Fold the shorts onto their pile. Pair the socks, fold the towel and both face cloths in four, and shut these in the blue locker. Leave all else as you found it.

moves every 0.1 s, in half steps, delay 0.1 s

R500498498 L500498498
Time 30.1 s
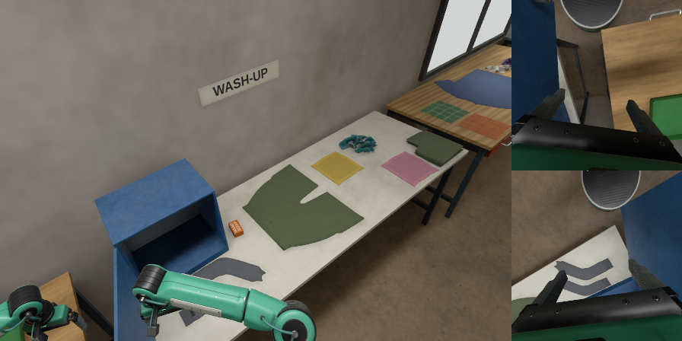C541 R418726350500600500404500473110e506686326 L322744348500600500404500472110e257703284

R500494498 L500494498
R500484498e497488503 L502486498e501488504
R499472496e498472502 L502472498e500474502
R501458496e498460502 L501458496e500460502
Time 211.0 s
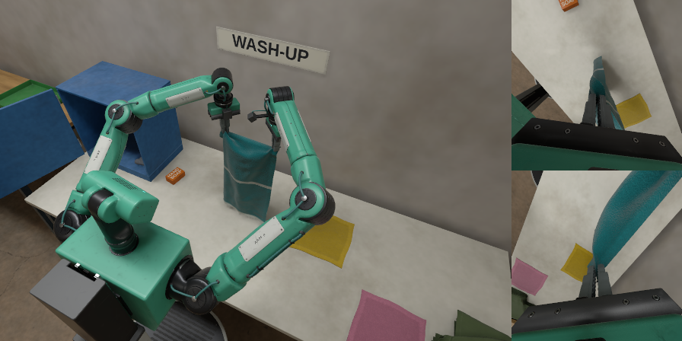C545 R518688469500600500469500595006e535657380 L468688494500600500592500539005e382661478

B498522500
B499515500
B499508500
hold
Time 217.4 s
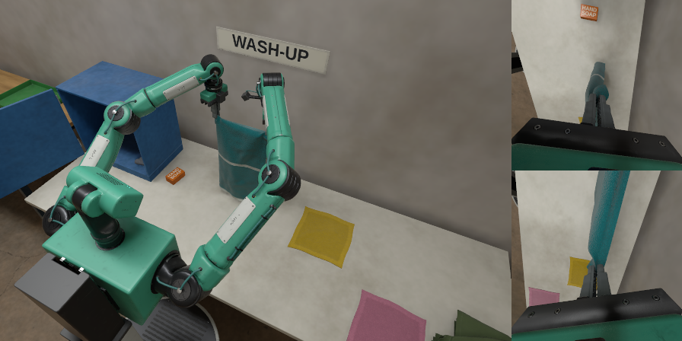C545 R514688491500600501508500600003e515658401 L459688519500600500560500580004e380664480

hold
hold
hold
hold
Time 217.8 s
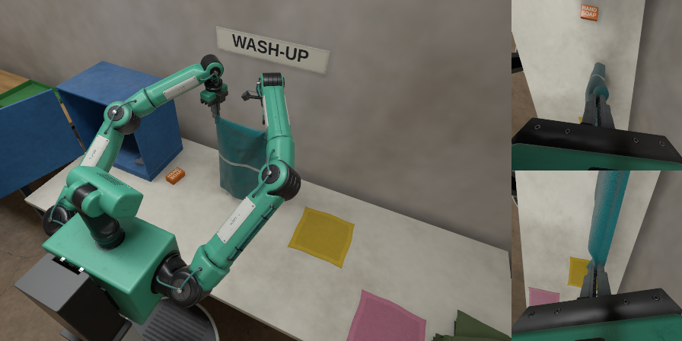C545 R514688491500600501508500600003e515658401 L459688519500600500560500580004e380664480

hold
hold
hold
hold
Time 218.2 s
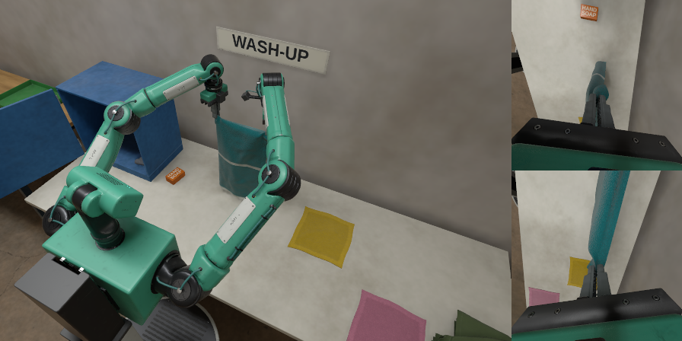C545 R514688491500600501508500600003e515658401 L459688519500600500560500580004e380664480

hold
hold
hold
hold
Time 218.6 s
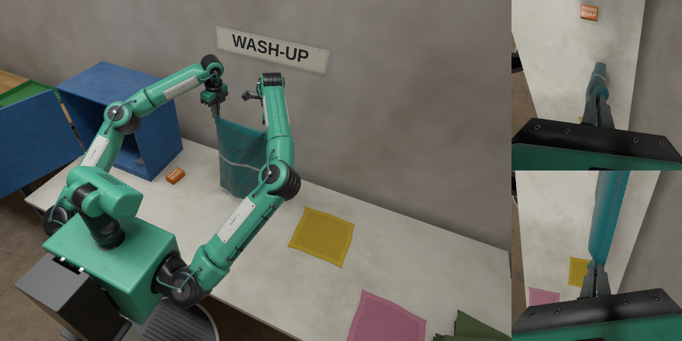C545 R514688491500600501508500600003e515658401 L459688519500600500560500580004e380664480

hold
hold
hold
R501498498498500499500 L496498501500514500500
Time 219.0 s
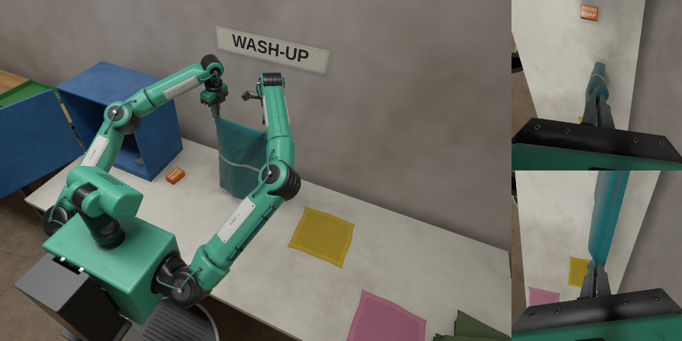C545 R514688491500600501508500600003e515658401 L459688519500600500560500580004e380664480

R501498498498498499500 L496500501500528500500
R501500498501496498500 L498500501499536502500
R501500498501496498500e494500507 L498502499501538502500
R501500498501496498500e494500507 L499502498502538501500
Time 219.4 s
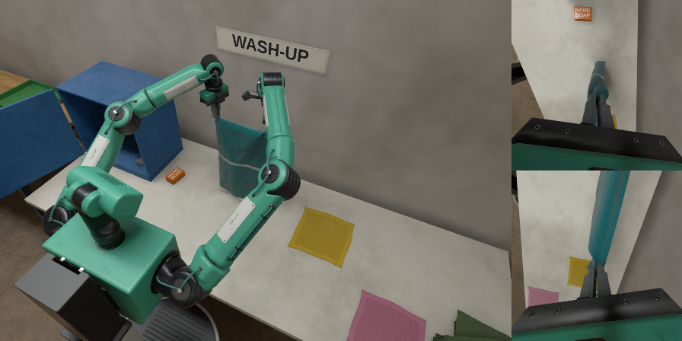C545 R515689492500600500506500600003e515658401 L460688519500600500572500570004e381665480

R498500499498496499500e493502511 L496500499500536500500
R498500499498494499500 L496500501500536500500
R498500499 L498502499500538500500
R500500500501496498500 L500502500502538501500
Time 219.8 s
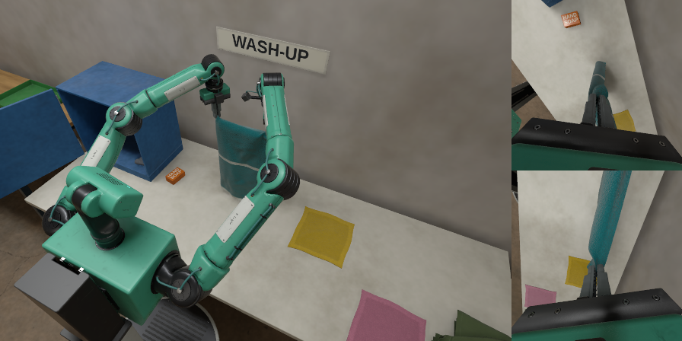C545 R515689492500600500502500600003e515658402 L460689519501600500587500549004e381666481

R500498500501496498500 L501500498501538502500
R499500498500494500500 L499500498499538502500
R498500499500494500500 L498500499500538500500
L498502499500538500500
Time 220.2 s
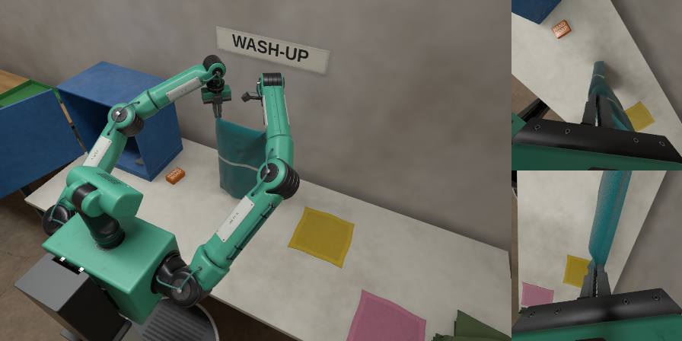C545 R515689492500600500499500600003e515658402 L461689520500600500597500524005e383667481

R498498499501496498500 L498502499500538500500
R498498499501494498500 L498500499500538500500
R500498500500494500500 L498500499502536501500
R500500500498494499500 L499500498502536501500
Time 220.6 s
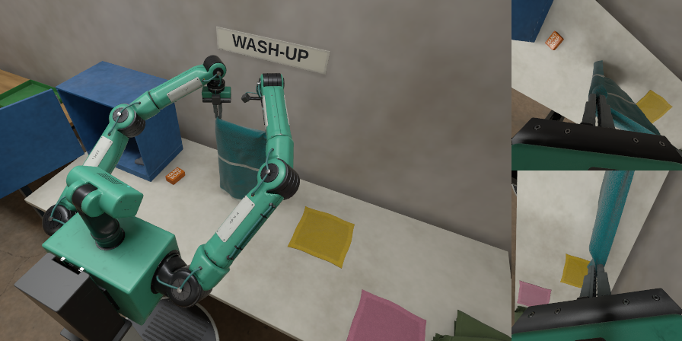C545 R515690493500600500496500600003e515659402 L462690520500600500600500498005e384668481

L498502499500538500500
R498500499501494498500 L498502499500538500500
L496502499499534502500
L497498497499522502500
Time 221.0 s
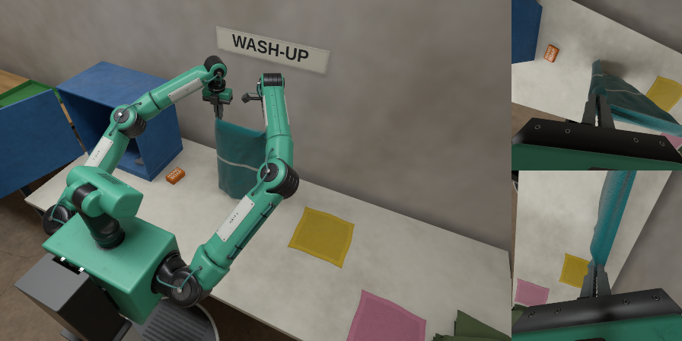C545 R515690494500600500492500600003e515659403 L462690520501600500596499472005e384668481

R501498496 L497498497500510500500
hold
hold
hold
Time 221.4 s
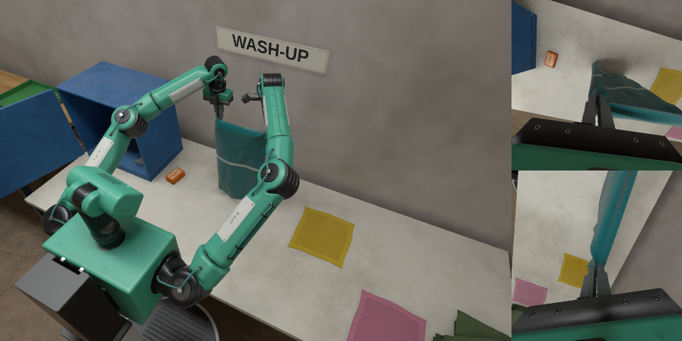C545 R515690494500600500492500600003e515659403 L463690520501600500593499463005e385669481

hold
hold
hold
hold
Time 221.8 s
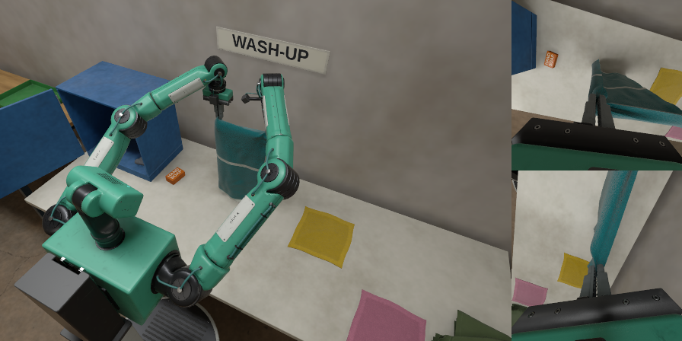C545 R515690494500600500492500600003e515659403 L463690520501600500593499463005e385669481

hold
hold
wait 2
R494518486498498499500 L487520486501498502500
R487540472 L480542474501494502500
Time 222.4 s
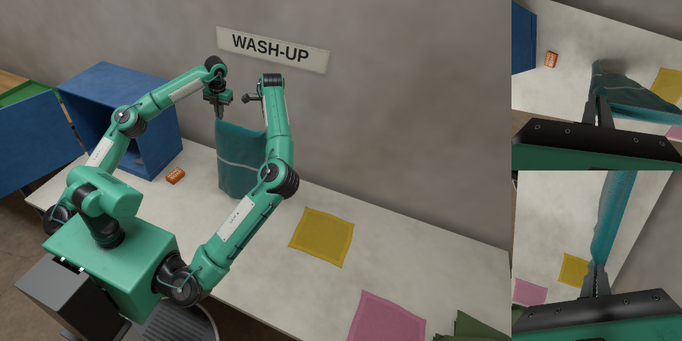C545 R515690494500600500492500600003e515659403 L463690520501600500593499463005e385669481

R481550462501498498500 L474550466500492500500
R480546459501498498500 L475548462500492500500
R479542457 L474546458500492500500
R479542455e524506467 L474546458499492502500
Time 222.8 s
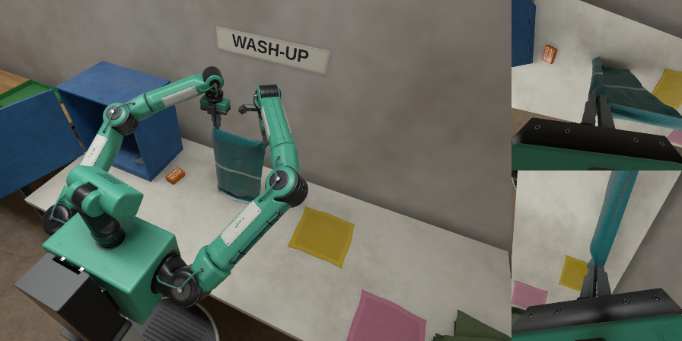C545 R512700488500600501491500600003e521661396 L459699514500600500595500468005e374670487

R477542454500498500500 L474544458499490502500
R477542454 L474542458500490500500e465506515
R478540452 L473542455500492500500e465506513
R476540452498498499500 L471540455500492500500e468506512
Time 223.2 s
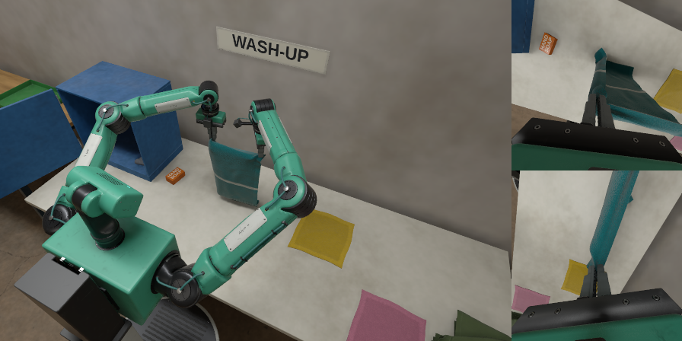C545 R507709479500600501490499600003e527662388 L455709506500600501597500474005e365672491

R476540452 L473540453498492501500
R478540452 L473540455498492501500
R478540452500498500500 L473542455499492502500
R476540452 L473540453500490500500
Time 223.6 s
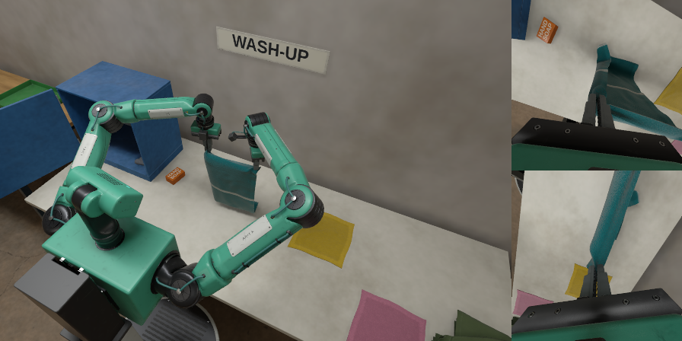C545 R503717470500600500490500599003e531664382 L451717497500600500598500480005e359673494

R476538450e513508475 L471538453500490500500
R476538450499498498500 L471538453500492500500
R476536452 L471538453500492500500
R476538452498496499500 L473540453499492502500
